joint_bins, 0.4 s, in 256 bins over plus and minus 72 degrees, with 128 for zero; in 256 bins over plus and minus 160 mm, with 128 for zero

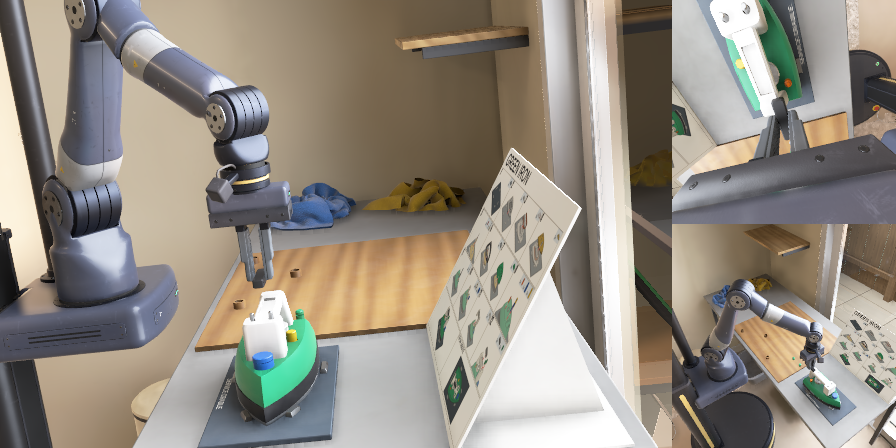R joints 43 34 81 0 66 48, 405 -318 947, -1 1 -100, -100 1 1, 15. Torso joints 467. Base. Camera 591 -1496 1269, -6 97 -22, 99 3 -12

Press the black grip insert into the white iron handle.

134 140 109 128 135 122 16 128 128 128 128
